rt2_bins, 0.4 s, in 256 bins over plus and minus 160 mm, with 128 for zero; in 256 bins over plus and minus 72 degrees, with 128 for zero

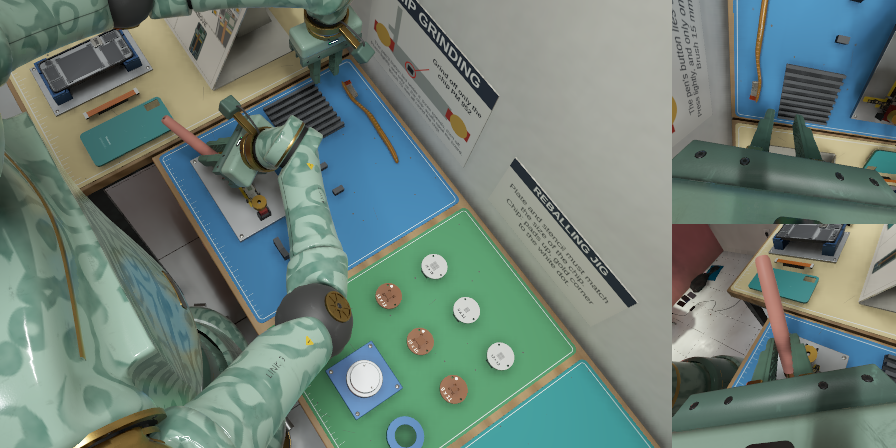R 303 230 72, -44 63 -65, 82 57 0, 19. L 547 250 102, -1 0 -100, -100 5 1, 27. Base. Camera 189 -283 990, 23 29 -93, 84 -55 3

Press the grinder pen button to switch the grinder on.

0 128 129 127 128 128 128 255 128 128 128 128 128 128 193 128 128 128
